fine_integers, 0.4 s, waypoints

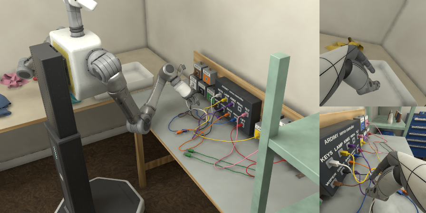R 575 -241 931, 52 -11 -85, -20 -98 0, 13, tips 15 30 134, 16 72 136, 7 47 80, -11 44 71. L 381 422 980, 83 -22 -51, -26 -97 0, 13, tips 15 -30 134, 16 -71 135, 7 -47 80, -11 -43 71. Base. Camera -466 -1555 1916, 45 73 -52, 84 -54 -4
57523,-24061,93088,29509,-2928,8447,1290,1522,3022,13410,1635,7180,13586,720,4684,7981,-1076,4357,7141,38086,42179,98037,25973,-3403,14882,1271,1522,-3013,13390,1640,-7123,13528,703,-4685,7973,-1110,-4339,7144,0,0,0

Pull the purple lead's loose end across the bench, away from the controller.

59339,-25559,86113,29375,-3482,8391,1327,1508,3035,13408,1610,7262,13594,716,4686,7959,-1074,4357,7151,38087,42166,98052,25966,-3410,14892,1298,1553,-3003,13391,1669,-7061,13507,616,-4711,7977,-1110,-4314,7078,17,1,2
